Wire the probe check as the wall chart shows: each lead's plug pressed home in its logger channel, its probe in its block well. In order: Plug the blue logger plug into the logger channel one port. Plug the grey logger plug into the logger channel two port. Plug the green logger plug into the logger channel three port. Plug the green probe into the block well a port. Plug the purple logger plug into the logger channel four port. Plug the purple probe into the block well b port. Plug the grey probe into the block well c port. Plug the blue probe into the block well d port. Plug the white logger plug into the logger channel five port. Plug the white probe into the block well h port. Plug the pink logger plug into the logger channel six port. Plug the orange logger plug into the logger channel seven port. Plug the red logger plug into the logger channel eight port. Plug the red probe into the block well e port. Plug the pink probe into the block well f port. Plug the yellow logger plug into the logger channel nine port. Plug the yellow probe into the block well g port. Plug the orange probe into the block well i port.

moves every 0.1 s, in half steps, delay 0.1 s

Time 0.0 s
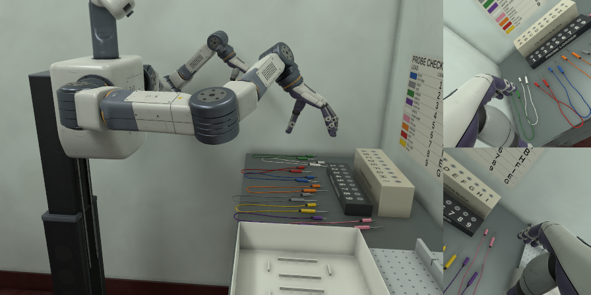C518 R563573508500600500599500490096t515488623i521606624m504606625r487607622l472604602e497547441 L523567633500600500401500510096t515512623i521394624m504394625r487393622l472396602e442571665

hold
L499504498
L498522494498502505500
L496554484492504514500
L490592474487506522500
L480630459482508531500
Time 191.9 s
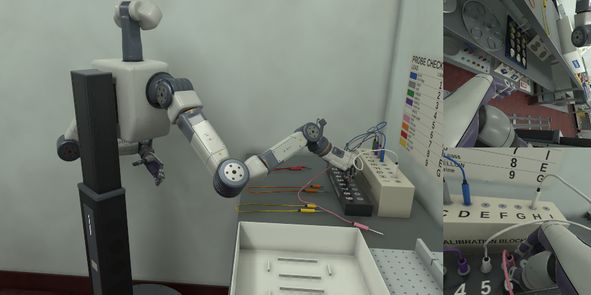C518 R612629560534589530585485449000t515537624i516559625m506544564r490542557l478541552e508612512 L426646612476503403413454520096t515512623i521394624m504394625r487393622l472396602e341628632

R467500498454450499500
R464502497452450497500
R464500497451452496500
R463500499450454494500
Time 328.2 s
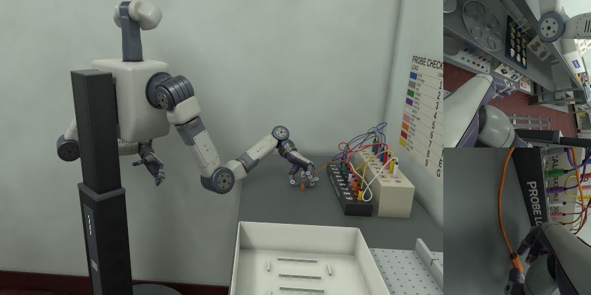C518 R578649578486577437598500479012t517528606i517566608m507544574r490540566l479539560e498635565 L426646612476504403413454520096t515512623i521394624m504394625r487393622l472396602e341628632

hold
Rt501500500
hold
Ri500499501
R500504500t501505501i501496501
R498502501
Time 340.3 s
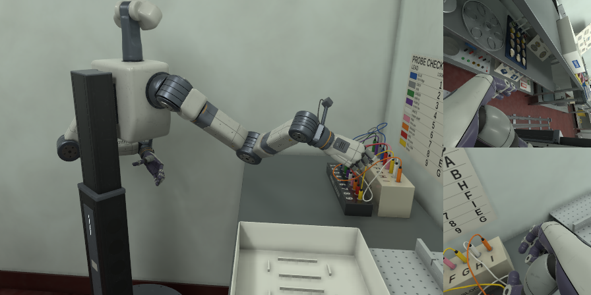C518 R603600521555563555569502428018t517524607i517569608m507543574r490540566l478539560e529609576 L426646612476504403413454520096t515512623i521394624m504394625r487393622l472396602e341628632

R411474487
R436482491
R458488493
R479494495
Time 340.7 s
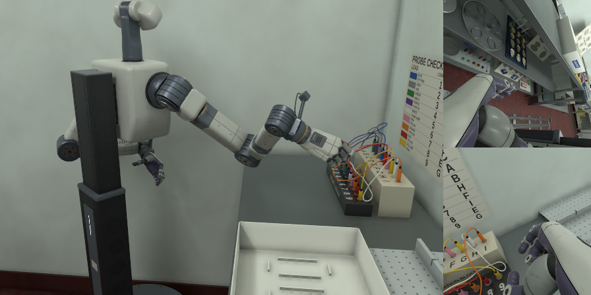C518 R588595518555563555569502428018t517524607i517569608m507543574r490540566l478539560e528611574 L426646612476504403413454520096t515512623i521394624m504394625r487393622l472396602e341628632

hold
hold
hold
hold
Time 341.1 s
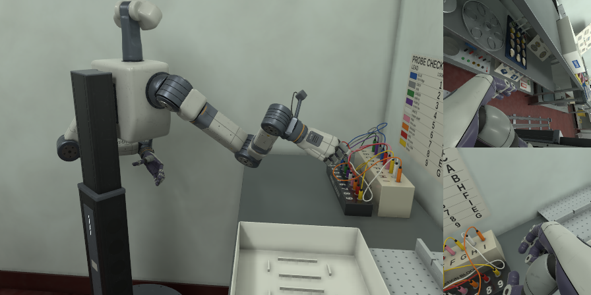C518 R586595518555563555570502428018t517524607i517569608m507543574r490540566l478539560e528611573 L426646612476504403413454520096t515512623i521394624m504394625r487393622l472396602e341628632

hold
hold
hold
hold
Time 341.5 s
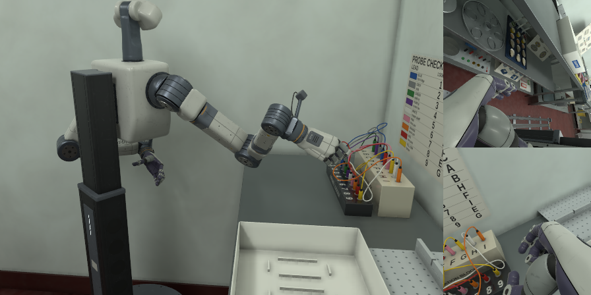C518 R586595518555563555570502428018t517524607i517569608m507543574r490540566l478539560e528611573 L426646612476504403413454520096t515512623i521394624m504394625r487393622l472396602e341628632

hold
hold
hold
hold
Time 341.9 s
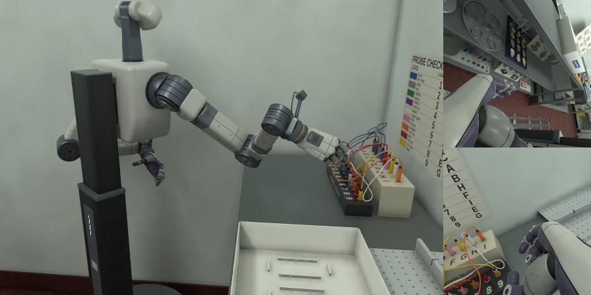C518 R586595518555563555570502428018t517524607i517569608m507543574r490540566l478539560e528611573 L426646612476504403413454520096t515512623i521394624m504394625r487393622l472396602e341628632

done
